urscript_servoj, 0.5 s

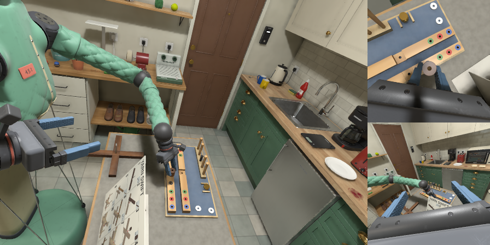R joints -28 52 58 144 -70 53 -22, 464 -419 530, 70 69 -18, 71 -71 5, 110. L joints 64 21 -84 100 -132 70 42, 759 -135 107, 35 -27 -90, -62 -78 0, 30. Torso joints 847. Camera 613 -803 872, 17 81 -57, 98 -6 21
servoj([-0.4877, 0.9081, 1.0036, 2.5079, -1.2160, 0.9189, -0.3816]) # right
rq_move(0) # right
servoj([1.1114, 0.3716, -1.4643, 1.7422, -2.3067, 1.2255, 0.7288]) # left
rq_move(185) # left
set_torso([0.847])

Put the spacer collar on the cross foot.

servoj([-0.4875, 0.9090, 1.0028, 2.5062, -1.2160, 0.9190, -0.3819]) # right
servoj([1.0750, 0.5300, -1.4851, 2.0492, -2.3681, 1.3098, 0.8579]) # left
rq_move(254) # left
